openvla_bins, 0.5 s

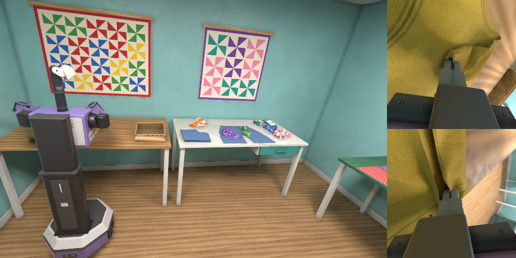R -1010 122 1663, 63 67 38, 76 -62 -18, 2. L -1111 4 1909, 43 62 65, 70 -69 19, 4. Base. Camera 881, 9 -91 -39

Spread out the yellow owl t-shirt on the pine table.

127 128 128 128 128 128 0 126 127 127 128 128 128 16 128 128 128
